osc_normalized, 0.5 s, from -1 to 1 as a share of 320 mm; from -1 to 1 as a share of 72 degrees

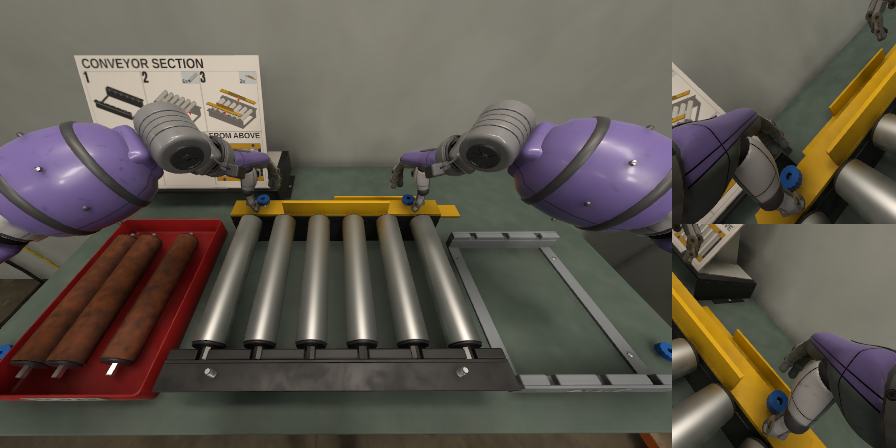R 582 -161 120, 8 2 -100, 94 34 8, 64, tips 15 7 125, 24 86 126, 6 86 125, -10 41 66. L 582 162 119, 8 -3 -100, -94 34 -9, 64, tips 15 -8 124, 24 -86 125, 6 -86 125, -10 -40 66. Base. Head 0 47. Camera 184 0 447, 68 0 -73, 0 -100 0

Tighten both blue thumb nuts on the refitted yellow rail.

[0.116, 0.060, 0.002, 0.000, 0.000, 0.000, -0.32, -0.002, 0.004, -0.002, 0.000, 0.000, 0.000, 0.000, 0.000, 0.000, 0.000, 0.000, 0.000, 0.124, -0.029, 0.001, 0.000, 0.000, 0.000, -0.32, 0.001, -0.003, 0.001, 0.000, 0.000, 0.000, 0.000, 0.000, 0.000, 0.000, 0.000, 0.000, 0.000, 0.001, 0.001, 0.000, 0.000]
